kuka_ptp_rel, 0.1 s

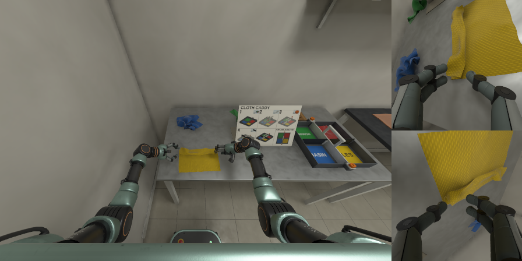R joints 17 5 72 37 -70 -89, 588 -156 880, 33 50 -80, 5 84 54, 32, tips 0 -25 145, 12 24 147, -12 24 147. L joints 15 5 68 52 -62 -30, 590 127 877, 42 -64 -65, -84 1 -54, 31, tips 0 25 146, 12 -24 147, -12 -24 147. Torso joints 851. Base. Head 0 49. Camera 132 0 1610, 66 0 -75, 0 -100 0

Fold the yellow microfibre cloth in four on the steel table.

R: PTP_REL {A1 -0.07, A2 -0.01, A3 0.05, A4 0.07, A5 -0.08, A6 3.95}
R: GRIP(31.3)
L: PTP_REL {A1 0.36, A2 -0.08, A3 -0.59, A4 -0.06, A5 -0.40, A6 0.44}
L: GRIP(31.7)
